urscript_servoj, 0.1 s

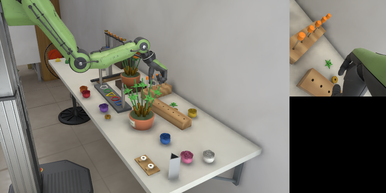R joints 25 5 82 -75 -23, 601 -220 975, -7 -30 -95, 95 27 -16, 13, tips 17 27 106, 18 67 108, 6 43 74, -10 40 66. Torso joints 881. Base. Camera 168 -1295 1492, 29 85 -45, 95 -31 2
servoj([0.4320, 0.0821, 1.4273, -1.3169, -0.3970])
rq_move(221)
set_thumb([0.017, 0.027, 0.106])
set_index([0.018, 0.067, 0.108])
set_middle([0.006, 0.043, 0.074])
set_ring([-0.010, 0.040, 0.066])
set_torso([0.881])
set_base([0.000, 0.000, 0.0000])

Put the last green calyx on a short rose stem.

servoj([0.4278, 0.0834, 1.4382, -1.3234, -0.3961])
set_index([0.018, 0.066, 0.108])
set_middle([0.006, 0.044, 0.075])
set_base([0.050, -0.001, -0.0583])
